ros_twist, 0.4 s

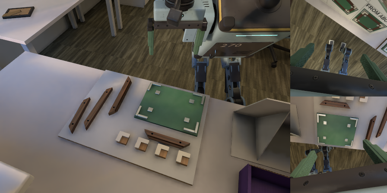R 462 -382 317, 0 0 -100, 0 -100 0, 110. L 427 67 256, 0 0 -100, 0 -100 0, 110. Base. Camera 887 -452 628, -64 -2 -77, -1 100 -2

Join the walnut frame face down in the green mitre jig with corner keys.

right_twist: {linear: {x: -0.018, y: -0.030, z: -0.035}, angular: {x: 0.00, y: 0.00, z: -0.04}}
right_gripper: {position: 0.070}
left_twist: {linear: {x: 0.000, y: 0.000, z: 0.000}, angular: {x: 0.00, y: 0.00, z: 0.00}}
left_gripper: {position: 0.110}
cmd_vel: {linear: {x: 0.000, y: 0.001}, angular: {z: 0.001}}
